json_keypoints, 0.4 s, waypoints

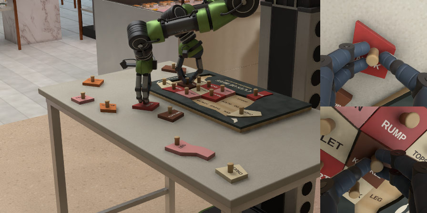R 267 -154 903, 5 -6 -100, 66 -74 8, 2, tips 0 -10 145, 12 11 147, -12 8 146. L 482 -123 884, 7 6 -100, -76 -65 -9, 11, tips 0 15 145, 12 -13 147, -12 -13 147. Base. Camera 1424 1324 1475, -54 -77 -34, -82 58 -2
{"right": {"points": [260.4, -146.6, 1023.1, 259.4, -145.1, 902.6, 274.3, -161.9, 904.3], "thumb": [0.0, -10.0, 145.1], "index": [11.5, 10.6, 146.6], "middle": [-11.5, 8.4, 145.8]}, "left": {"points": [473.4, -129.6, 1003.6, 470.0, -132.7, 882.7, 493.7, -112.4, 885.6], "thumb": [0.0, 15.1, 145.2], "index": [11.5, -13.3, 146.7], "middle": [-11.5, -13.5, 146.6]}, "base": [0.0, 0.0, 0.000]}

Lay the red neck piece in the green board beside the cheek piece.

{"right": {"points": [260.9, -146.4, 1015.5, 260.7, -145.9, 895.0, 274.0, -160.8, 896.6], "thumb": [0.0, -7.0, 144.1], "index": [11.5, 5.1, 144.6], "middle": [-11.5, 7.4, 145.8]}, "left": {"points": [473.7, -129.6, 1002.8, 473.7, -129.8, 882.3, 490.6, -115.3, 884.3], "thumb": [0.0, 14.1, 145.3], "index": [11.5, -4.6, 146.9], "middle": [-11.5, -10.1, 146.9]}, "base": [0.2, 0.1, 0.000]}
